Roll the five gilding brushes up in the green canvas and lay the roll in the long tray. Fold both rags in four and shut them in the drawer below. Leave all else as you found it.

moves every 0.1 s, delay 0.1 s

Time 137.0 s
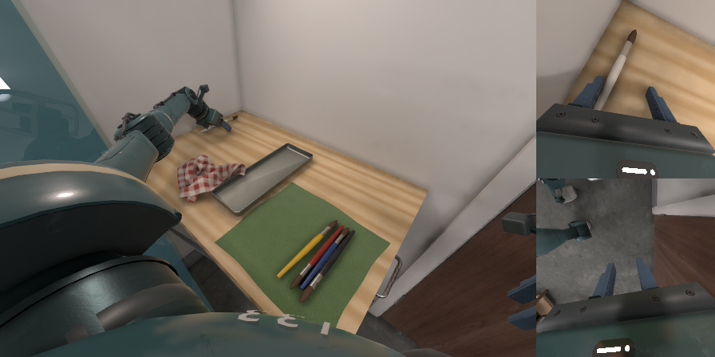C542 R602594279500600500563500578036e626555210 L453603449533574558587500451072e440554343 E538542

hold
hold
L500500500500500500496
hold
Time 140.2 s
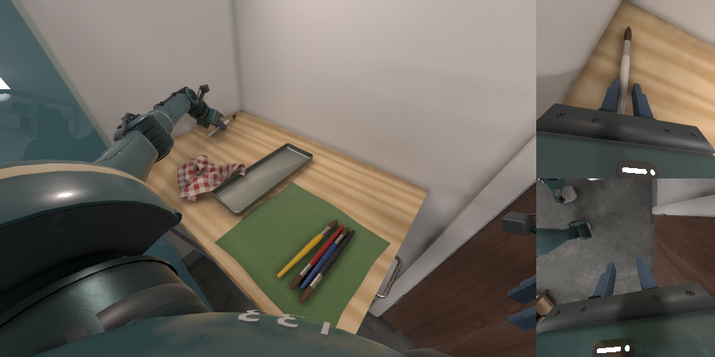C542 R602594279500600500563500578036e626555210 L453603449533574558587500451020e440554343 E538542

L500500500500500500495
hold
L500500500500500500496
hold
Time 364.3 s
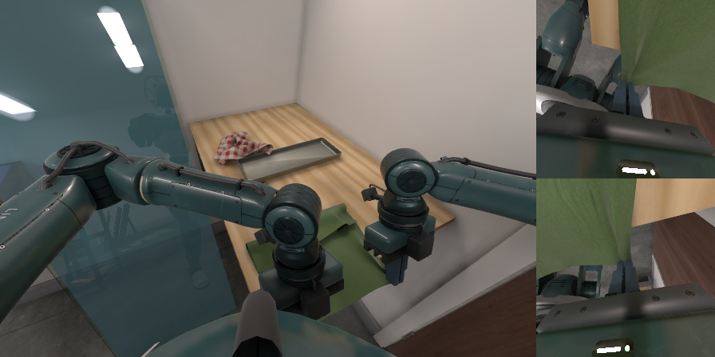C542 R562600293514593467591501541002e623551281 L518600273514593467591500541002e437550310 E498542

R499496502499500499500 L499496501499500499500
R499492503498500498500e496491508 L498492503498500499500
R498487505498500498500e495486510 L497487505497499498500
R497483507497500498500e495485511 L497483507496499498500
R496482508497500498500e492483513 L496482508497500498500
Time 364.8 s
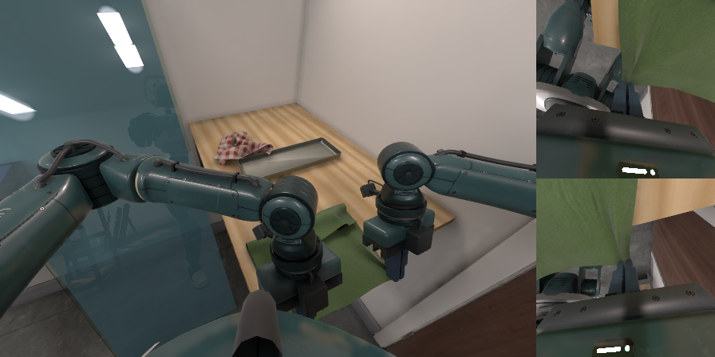C542 R561596295516592464591500541002e620547285 L517596275517592464591500541002e434549309 E498542

R496483509497500499500e491483512 L496483509497500499500
R496483510497500499500e492482511 L496483510497500499500
R496483510497500499500e492481511 L496483510497500499500
R495483510498500499500e491481510 L495484510498500499500e496498499
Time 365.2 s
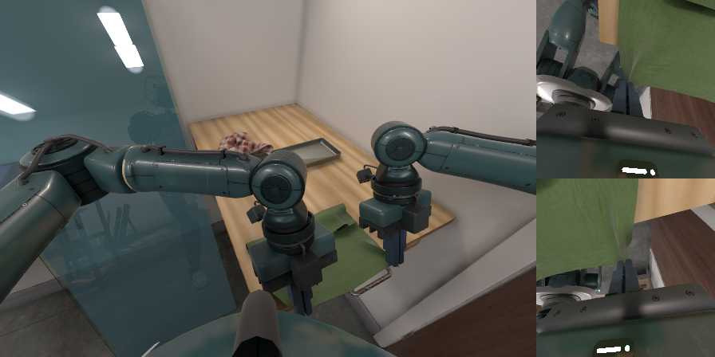C542 R559589299518590460591500541002e617539290 L515589279518590460591500541002e431547309 E498542

R495484511498500499500e489481510 L495484512498500499500e493494499
R494486513498500499500e489482510 L494486513498500499500e493493499
R494487514498500499500e488482510 L494487514498500499500
R494488514498500499500e488482509 L494488514498500499500
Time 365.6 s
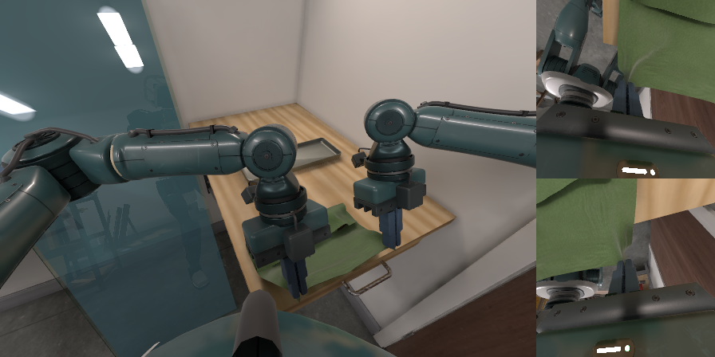C542 R558583303519589458591500541002e614533293 L513583283520589458591500541002e428545309 E498542

R494488515e486480509 L494488515
R493490515498500499500e486483509 L493490515498500500500
R492491516498500499500e483483510 L493491516498500499500
R492492517498500499500e483483509 L493492517497500499500
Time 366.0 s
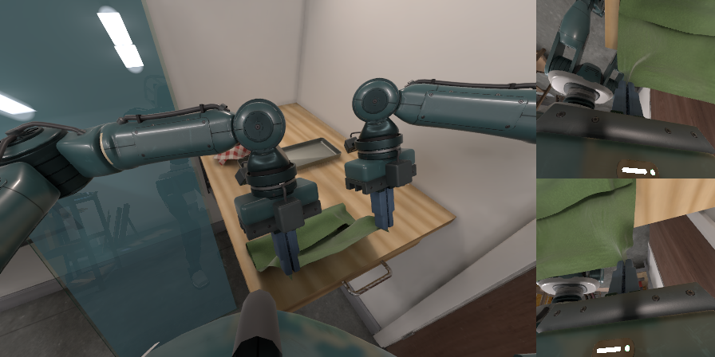C542 R554578310521587455591500541002e607524298 L510578290521587455591500541002e425543308 E498542

R492493517498500499500e482483509 L492493517497500499500
R493495517498500499500e481485509 L492495517
R492497517498500499500e480487509 L492497518498500499500
R492498517498500499500e479488509 L492498518498500499500
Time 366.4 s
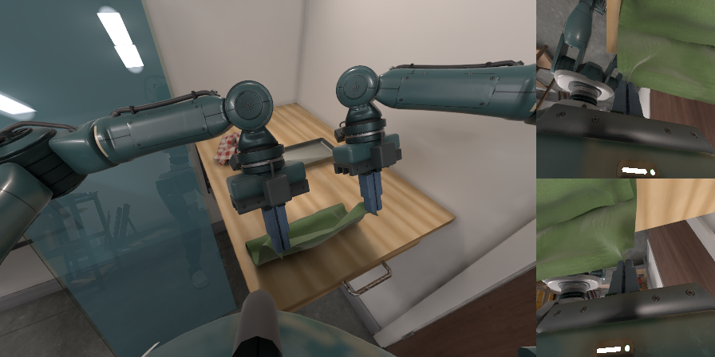C542 R551575317522585452591500541002e599518302 L507575297522585452591500541002e423543308 E498542

R492499518498500499500e480493509 L492499518498500499500
R492500518498500499500e478495510 L492501517498500499500
R492502518498500499500e477495509 L493502518497500499500
R492503518498500499500e478498509 L492504518497500499500
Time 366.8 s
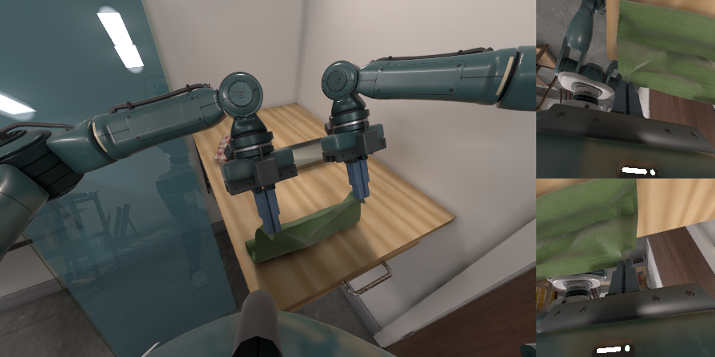C542 R548575324523583449591500541002e592515305 L504575304523583450591500541002e422544307 E498542

R492505517498500499500 L493505517498500499500
R493507517497500499500 L492507517498500499500
R493508516498500498500 L493508516498500499500
R493509515498500498500 L493509516498500499500
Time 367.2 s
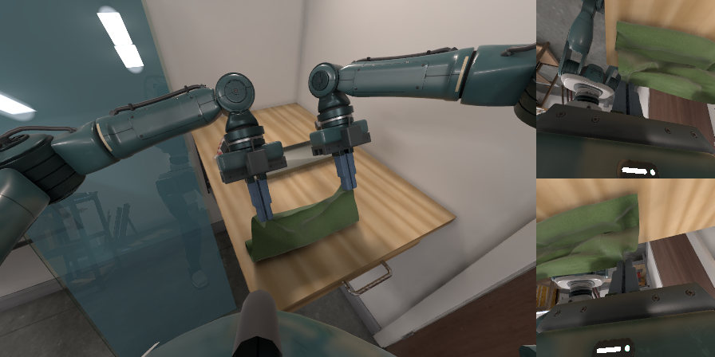C542 R545577332524580446591500541002e581518310 L500577312525580446591500541002e422546307 E498542

R493510515498500499500 L493510515498500499500
R494512515497500499500 L494512514497500499500
R494513514 L494513514497500499500
R494514512498499499500 L494513513498500499500
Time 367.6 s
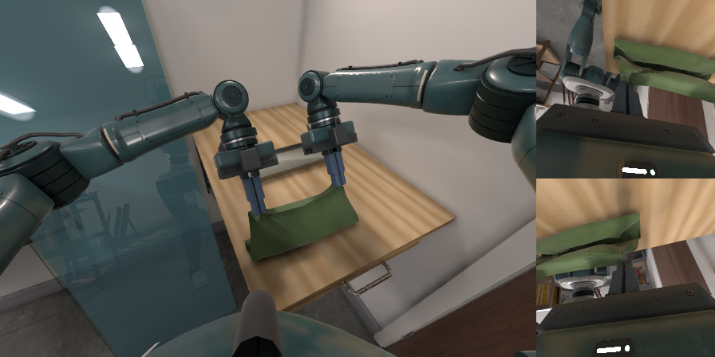C542 R542581338526578443591500541002e572523313 L497581318526578443591500541002e423549307 E498542

R495514511498500499500 L495514511498500499500
R495512509498500499500 L497512509498500499500
R497508507499500499500e485505502 L498509507
R498504503
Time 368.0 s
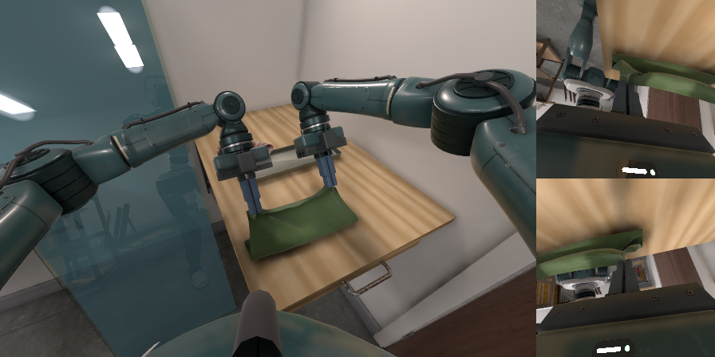C542 R540586342527576441591500541002e565528315 L496587323527576440591500541002e424551307 E498542

R499501501500500500500 L499501501
hold
hold
hold
hold
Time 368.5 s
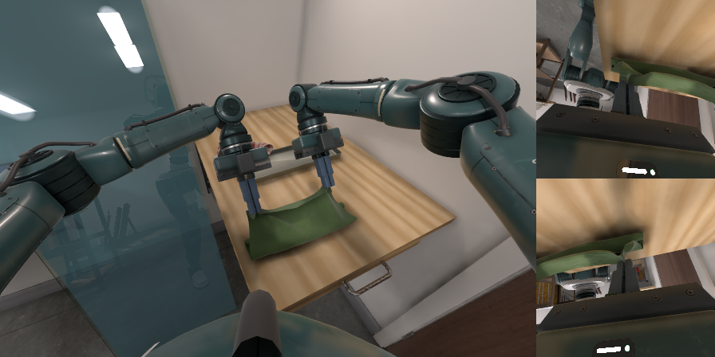C542 R539587343527576440591499541002e564528315 L495587323527576440591500541002e424551307 E498542

R501501501 L499501500499500500500
R501501501499500500500
R501502502498500499500e492501500 L499502501499500499500
R501503502498500499500e489498500 L498502501499500499500
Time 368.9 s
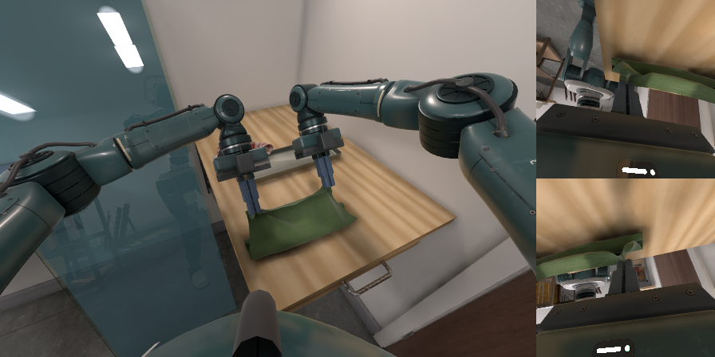C542 R540588343528575439591500541002e563529315 L495588323527575440591500541002e424552307 E498542

R501503503498500499500e488500500 L497502502498499499500
R500502503e490501500 L497502501
R501502502499500500500e493501501 L498502501499500500500
R501501502e494498500
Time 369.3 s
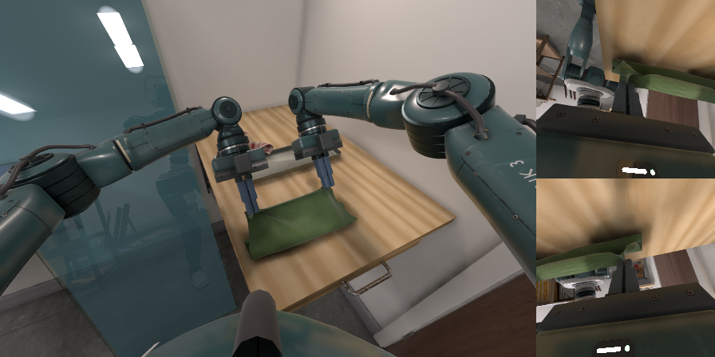C542 R540589345528573438591500541002e559529315 L494589324529573438591500542002e424553307 E498542

L499501500499500500500
hold
hold
hold
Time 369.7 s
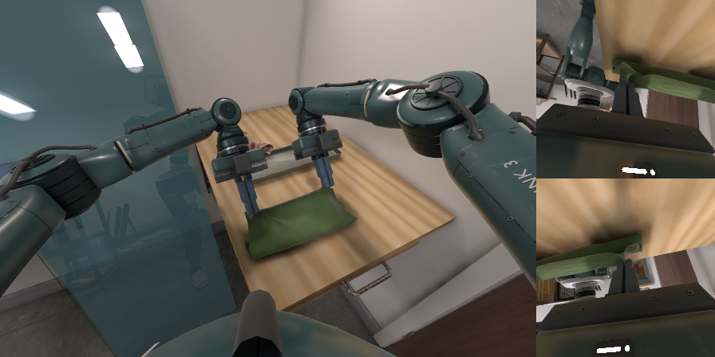C542 R540589345528573438591500541002e558529315 L494589324529573438591500542002e424553307 E498542

hold
R501500500500500499524 L499500500500500500524
hold
hold
hold
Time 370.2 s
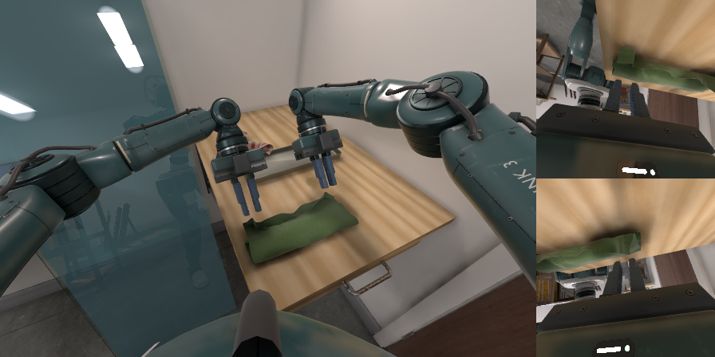C542 R540589345528573438591500541023e558529315 L494589324529573438591500542026e423553306 E498542

hold
hold
hold
R499500501 L500500501
hold
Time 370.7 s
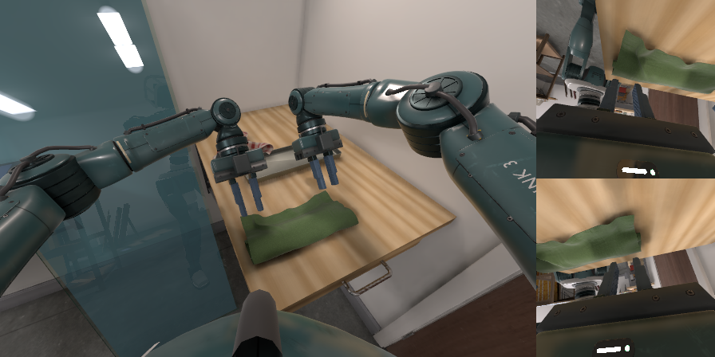C542 R540589345528573438591500541026e558529315 L494589324529573438591500542026e423553306 E498542

R499500502 L499500502
R499500502e494500500 L499500502
R499500502e493499500 L499500502
Re495498500 L499500502
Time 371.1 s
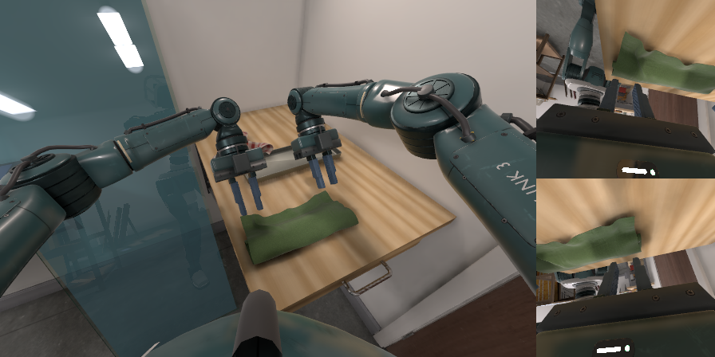C542 R540589346529573438591500541026e555529315 L493589325529573438591500542026e424553307 E498542

R500500501
R500500501
hold
hold
B500500504
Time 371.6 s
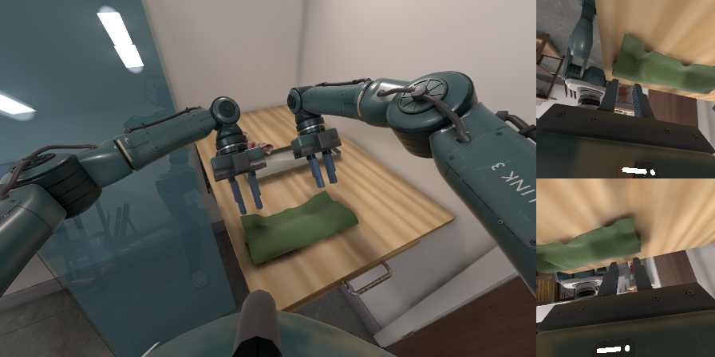C542 R539589346528573438591500541026e555529315 L493589325529573438591500542026e424553307 E498542

B501499517
B501497535
B502496551
B502496559
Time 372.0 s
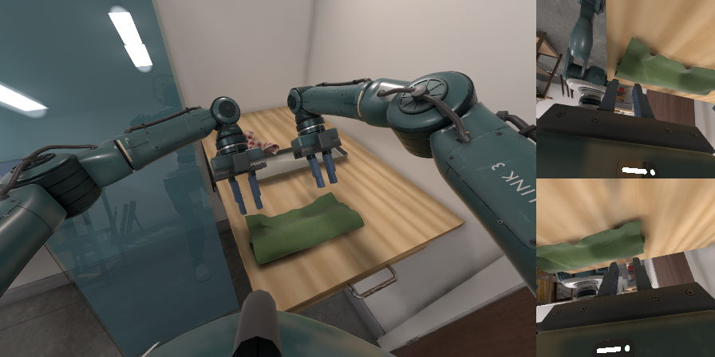C542 R539589346528573438591500541026e553529316 L493589325529573438591500542026e422553305 E498542

B502496560
B501496552
B501497537
B501499517
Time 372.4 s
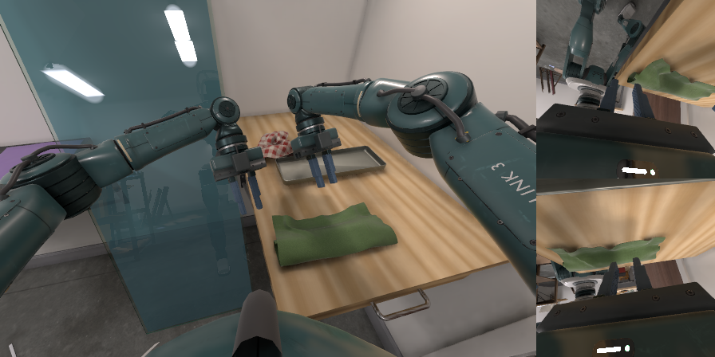C542 R539589346529573438591499541026e554529315 L493589325529573438591500542026e423553306 E498542

hold
hold
hold
hold
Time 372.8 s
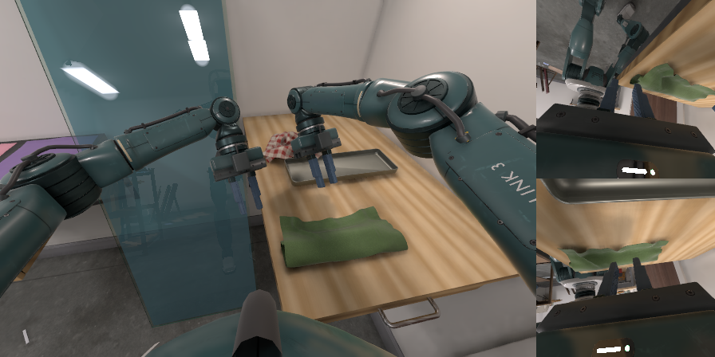C542 R539589346528573438591500541026e555529315 L493589325529573438591500542026e424553307 E498542

hold
E494500
E475500
E452500
E442500
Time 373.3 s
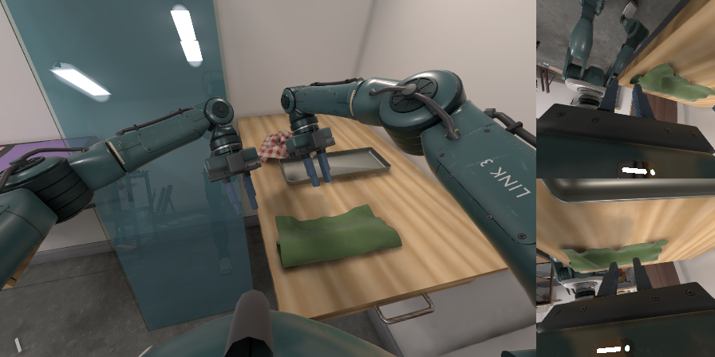C542 R530589349533573440588500548026e548529319 L486589324534573440587500549026e418553300 E493542

E453500
hold
hold
hold
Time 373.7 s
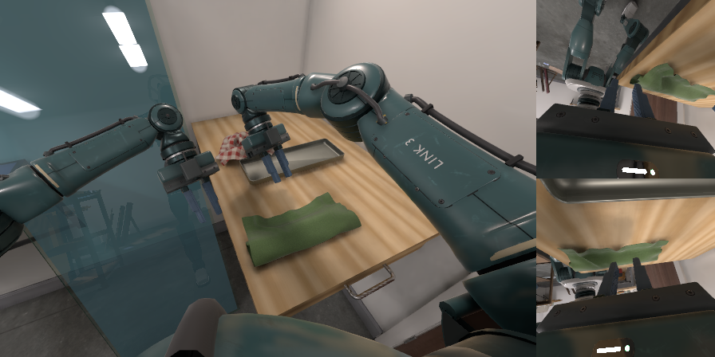C542 R511589351542573446579500562026e533529325 L471589320543573446578500562026e408553286 E484542

hold
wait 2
R501500498500498502503 L499499502502503500500
R503500495501495505507 L497499504505507500503
R505499492502493508500e529483504 L495498507508512499500
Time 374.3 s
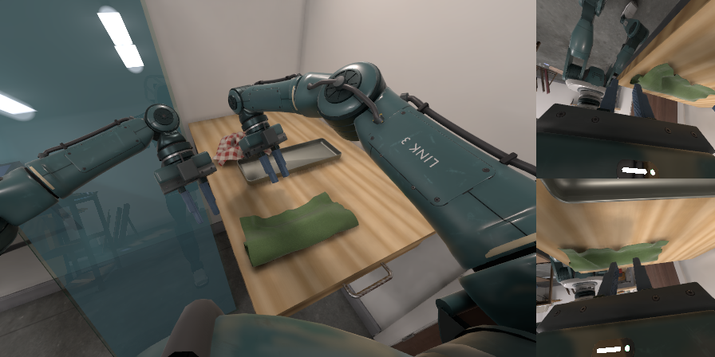C542 R511589351542574447577501563033e536526325 L470588321541574447580499560026e409552286 E484542

R505499490502491510505e534485504 L494497510510514499500
R504499489502490512500e534485503 L494497511511516499500e505484506
R504498488502490512505 L493497511511516499503e505482505
R505498488502490512500 L493497511511516499500e505486504
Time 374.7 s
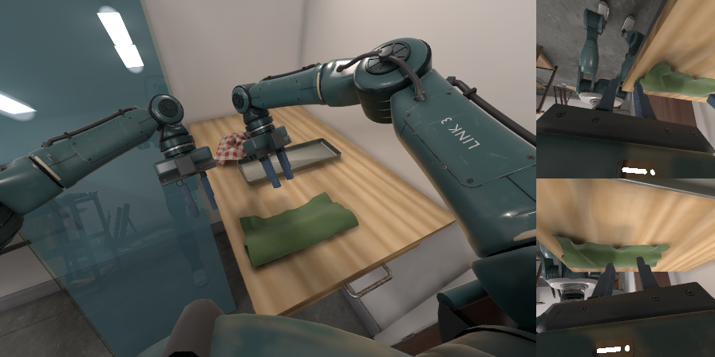C542 R512589347538580454569509572038e546521326 L468588324533580450589491544029e411548288 E484542

R505499488502490512505 L493497511511516499500e505490504
R504499488502490512500 L493497512511516500500
R504498488502489512505 L493497512511516500503
R504498488502489512500 L494497511511516499500
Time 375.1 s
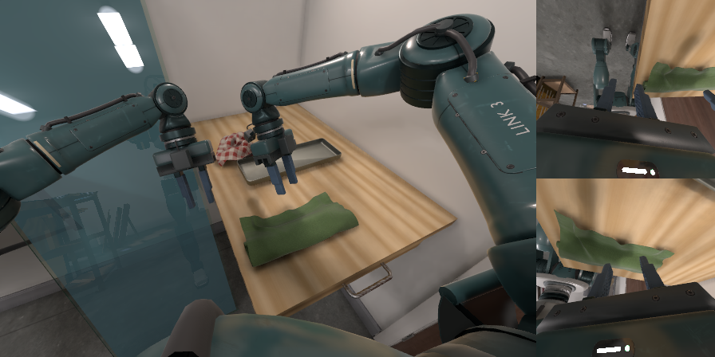C542 R514588341528588463553518583052e561515325 L465586329522588457597485517035e413543290 E484542

R504498488502490512505 L494497511512516499500
R504498488502490511500 L494497512511516499500
R504499489502490511504 L493496512511516499504
R504500489502489510500 L494496512511516499500
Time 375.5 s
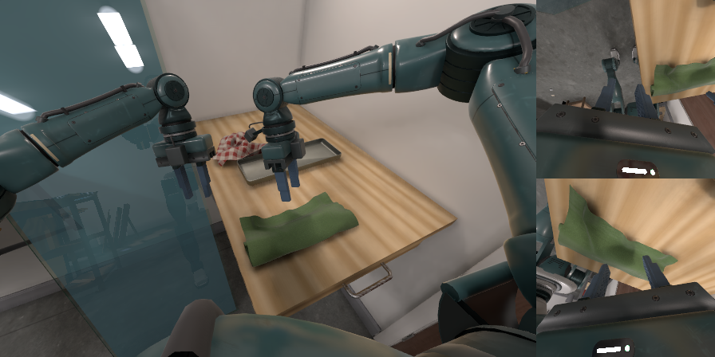C542 R516587336518594470536522591062e573513323 L462585334514594468598483491039e413540290 E484542

R505501489503488508505 L494497512511516499500
R504502490504487506500e514496494 L495498512510516500500
R504503491504486505504 L495498512509517501503
R504504492504486505500 L496499512509517501500e500493500
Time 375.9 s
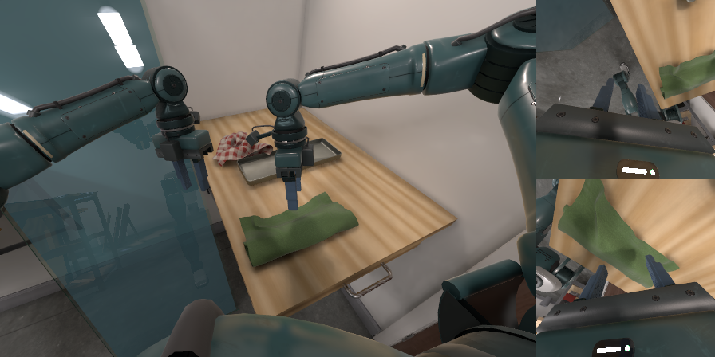C542 R518587332512597477517521596071e579512321 L460583339508598480593485466042e412538289 E484542

R505504492504486505504 L496501512508518502500
R504504491505486504500 L496502511507518503500
R504504491505486504504 L497502511507518502504
R504504491505486505500 L497501511507518502500
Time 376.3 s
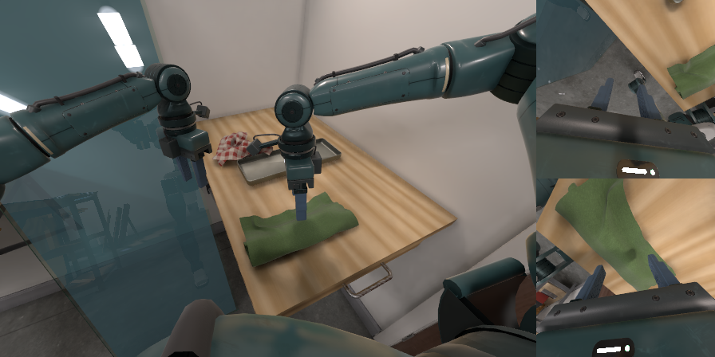C542 R520589328510599486495514599079e584513319 L458584344501599490581493442046e413537290 E484542

R504503491504486505504 L497501512507518503500
R503503491504486505500 L497501512508518503500
R503504491504486504505 L497501512508517502503
R503504491505485504500e511500494 L497501512507517502500
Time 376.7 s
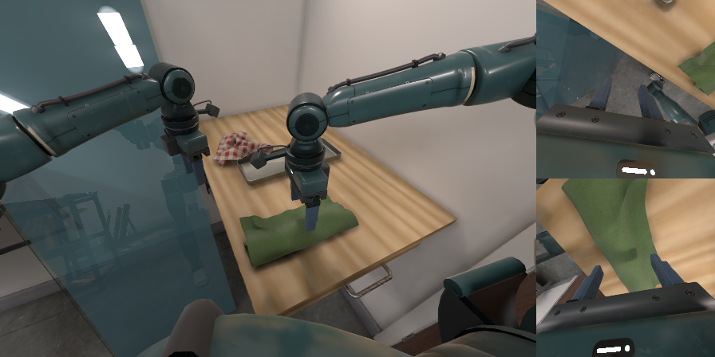C542 R521591325505600493477508597083e589514317 L457584348496600499565502424046e413536290 E484542

R504505491505486504500e511500494 L498501512507517502500
R503509494503492503500 L498500510506515502500
R501512498 L498500507504510502500
R500509500 L499501503502505501500
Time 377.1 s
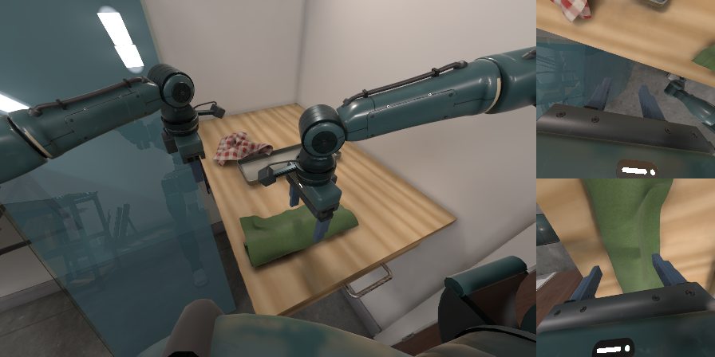C542 R522594322500600500459500591088e593515316 L456584354495599511543512411049e412536289 E484542

hold
R500500500500499500500 L500500500
hold
hold
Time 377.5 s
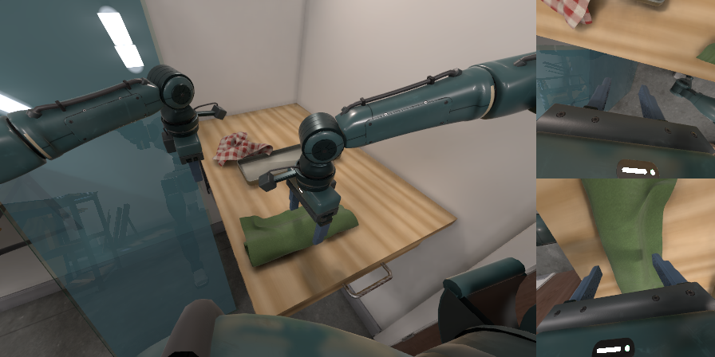C542 R522595322500600500459500591088e593516316 L456585354494599513541514410049e412536289 E484542

hold
R500502500
R500505500
R500506500
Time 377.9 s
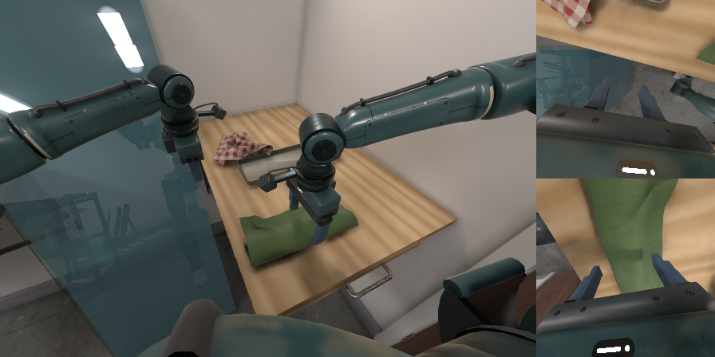C542 R522596322500600500458500591088e593516316 L456585354494599512541514410049e412536289 E484542

R500506500500500500497
R500506500
R500506500
R500506500
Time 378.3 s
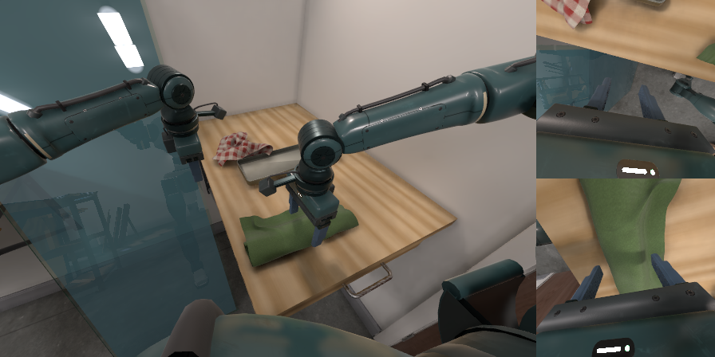C542 R522599322500600500458500591085e592517317 L456585354494599512541514410049e412536289 E484542

R500506500
R500506500
R500506500
R500506500
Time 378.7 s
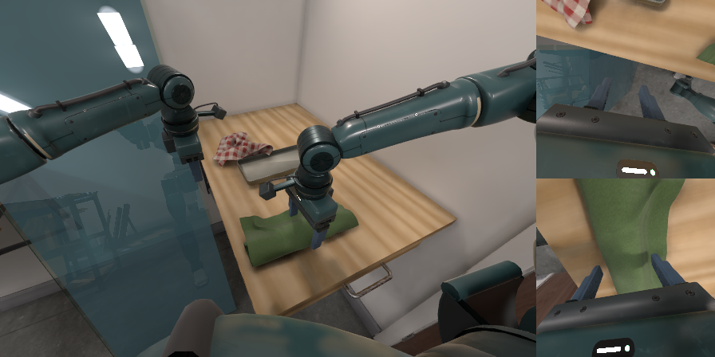C542 R522601322500600500458500591085e592519318 L456585354494599512541514410049e412536289 E484542

R500506500
R500506500
R500506500
R500505500
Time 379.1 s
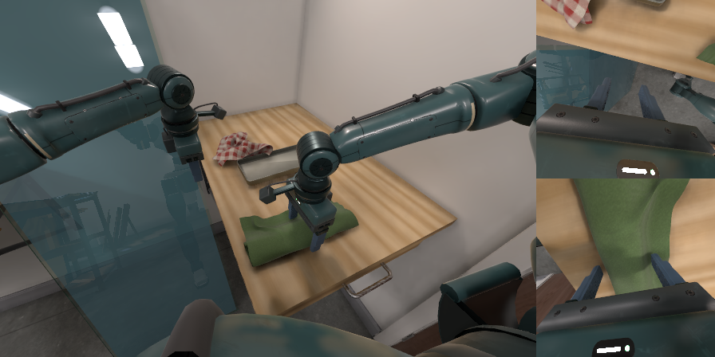C542 R522604322500600500459500591085e591520318 L456585354494599512541514410049e412536289 E484542

hold
hold
hold
R499499501500500500496
R499500502
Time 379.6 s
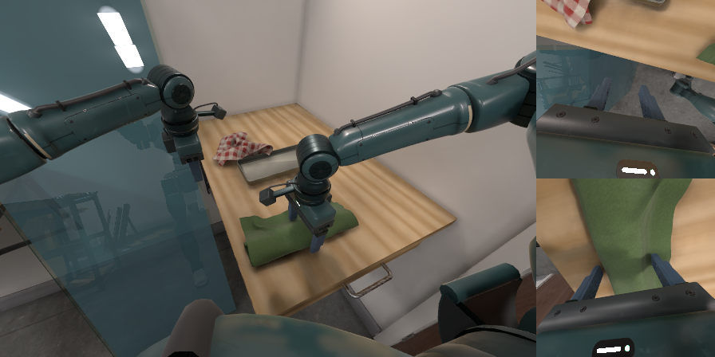C542 R522605322500600500459500591085e591520318 L456585354494599512541514410049e412536289 E484542

R499500502500500500496
R499500502500500500496
hold
R499500501500500500496
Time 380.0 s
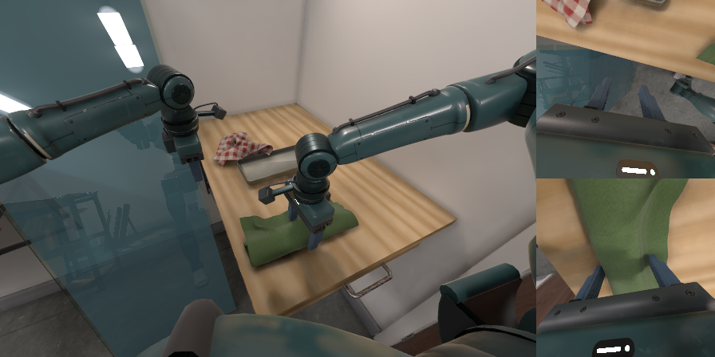C542 R522605323500600500459500591077e591520319 L456585354494599512541514410049e412536289 E484542

hold
R500500500500500500496
hold
R500500500500500500496
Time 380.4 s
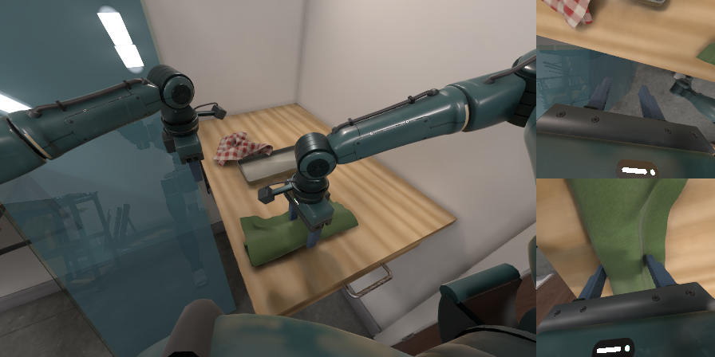C542 R522605323500600500459500591069e590520319 L456585354494599512541514410049e412536289 E484542

hold
R500500501500500500496
hold
R500500500500500500496
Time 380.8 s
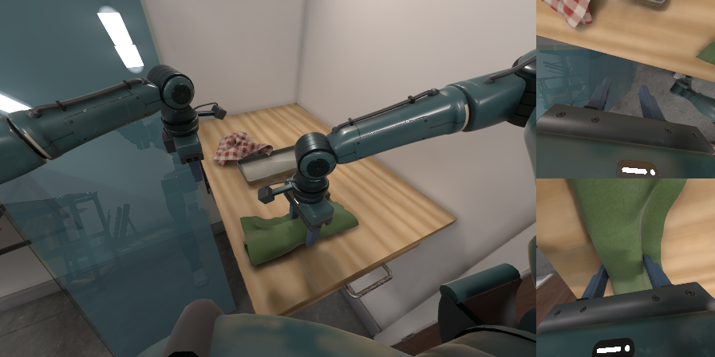C542 R522604323500600500459500591062e590520319 L456585354494599512541514410049e412536289 E484542

hold
R500500500500500500496
hold
R500500500500500500496
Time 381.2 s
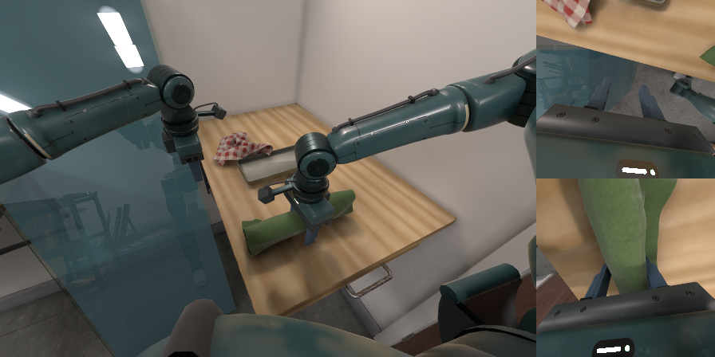C542 R522604323500600500459500591054e590520319 L456585354494599512541514410049e412536289 E484542

hold
R500500500500500500496
hold
R500500500500500500496
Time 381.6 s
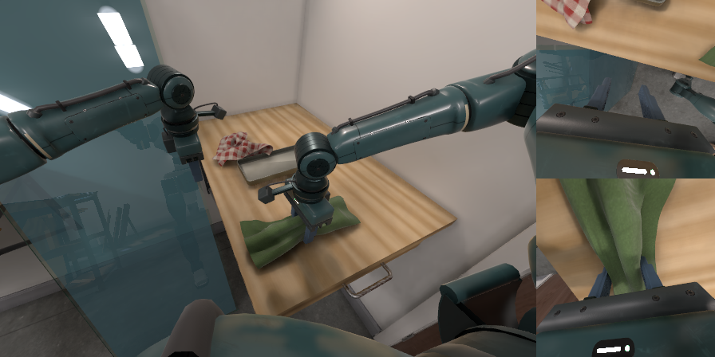C542 R522604323500600500459500591046e590520319 L456585354494599512541514410049e412536289 E484542

hold
R500500500500500500496
hold
R500501500500500500496
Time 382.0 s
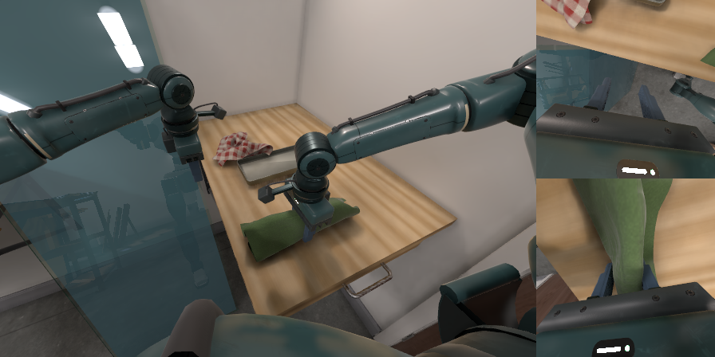C542 R522604323500600500459500591039e590520319 L456585354494599512541514410049e412536289 E484542

hold
R500500500500500500496
hold
R500500500500500500497
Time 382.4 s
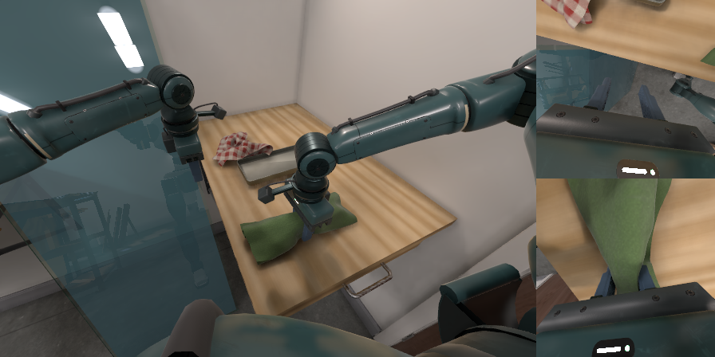C542 R522604323500600500459500591032e590520319 L456585354494599512541514410049e412536289 E484542

hold
hold
hold
hold
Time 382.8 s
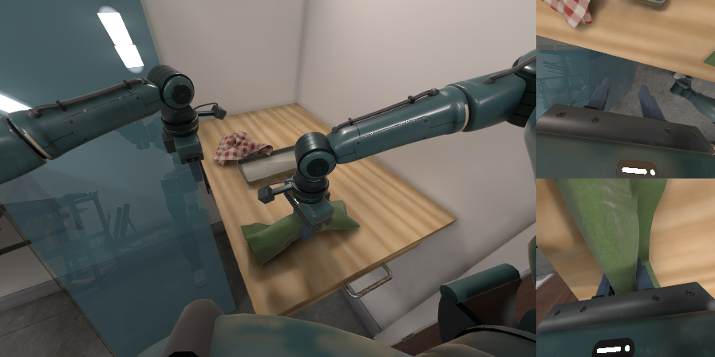C542 R522604323500600500459500591029e590520319 L456585354494599512541514410049e412536289 E484542

hold
hold
hold
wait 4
R500500500500500500497
